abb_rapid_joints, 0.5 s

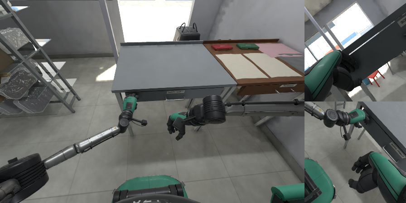R joints 102 68 -118 139 58 -53 61, 324 -126 818, -33 6 -94, 88 39 -28, 25, tips 15 27 124, 21 66 125, 4 67 125, -13 67 122, -28 69 109. L joints 40 28 -71 81 -60 -41 111, 604 51 718, 69 -15 -71, -69 14 -71, 24, tips 15 -27 124, 21 -67 125, 4 -66 125, -12 -67 122, -28 -69 109. Torso joints 223. Base. Head -5 42. Camera 146 -7 1268, 63 -6 -77, -9 -100 1
T_ROB_R: MoveAbsJ [102.1,68.0,-118.3,139.2,58.5,-53.2,60.8], vmax, fine, tool0;
T_ROB_R: g_MoveTo 24.6;
T_ROB_R: Set_thumb [14.8,26.9,124.0];
T_ROB_R: Set_index [20.8,66.3,125.2];
T_ROB_R: Set_middle [3.9,66.7,124.9];
T_ROB_R: Set_ring [-12.9,67.2,121.7];
T_ROB_R: Set_little [-27.5,68.7,109.4];
T_ROB_L: MoveAbsJ [39.6,28.4,-71.0,80.8,-59.6,-40.8,111.4], vmax, fine, tool0;
T_ROB_L: g_MoveTo 24.1;
T_ROB_L: Set_thumb [15.0,-27.0,124.2];
T_ROB_L: Set_index [21.2,-66.6,125.3];
T_ROB_L: Set_middle [3.8,-65.7,125.3];
T_ROB_L: Set_ring [-12.2,-67.0,122.0];
T_ROB_L: Set_little [-27.6,-68.5,109.3];
Set_torso [223.3];
Set_base [0.0,0.0,0.0];
Set_head [-5.0,42.1];

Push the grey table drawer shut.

T_ROB_R: MoveAbsJ [102.1,67.8,-118.3,138.9,58.7,-53.1,60.6], vmax, fine, tool0;
T_ROB_R: g_MoveTo 24.3;
T_ROB_R: Set_thumb [14.7,26.1,123.9];
T_ROB_R: Set_index [20.8,65.9,125.5];
T_ROB_R: Set_middle [4.0,66.7,124.9];
T_ROB_R: Set_ring [-12.9,66.8,121.4];
T_ROB_R: Set_little [-27.7,68.9,109.1];
T_ROB_L: MoveAbsJ [39.8,27.8,-70.5,79.9,-59.4,-40.2,111.2], vmax, fine, tool0;
T_ROB_L: g_MoveTo 27.6;
T_ROB_L: Set_thumb [15.0,-27.1,124.2];
T_ROB_L: Set_index [21.3,-66.8,125.3];
T_ROB_L: Set_middle [4.0,-74.1,127.7];
T_ROB_L: Set_ring [-12.1,-66.9,122.0];
T_ROB_L: Set_little [-27.7,-68.0,109.1];
Set_base [-0.2,0.0,0.0];
Set_head [-5.0,42.2];
